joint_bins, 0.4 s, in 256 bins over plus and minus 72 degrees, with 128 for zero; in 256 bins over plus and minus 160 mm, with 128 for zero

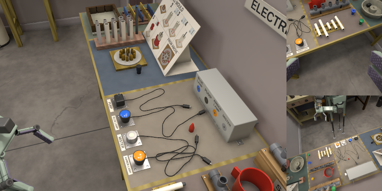R joints 113 90 -35 118 93 -101 -151, 484 -364 313, 62 -31 -73, -43 -90 2, 120. Torso joints 591. Base. Camera 608 -722 849, 23 66 -71, 95 -32 1

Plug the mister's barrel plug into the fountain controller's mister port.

128 128 129 128 128 128 128 255 128 189 83 128
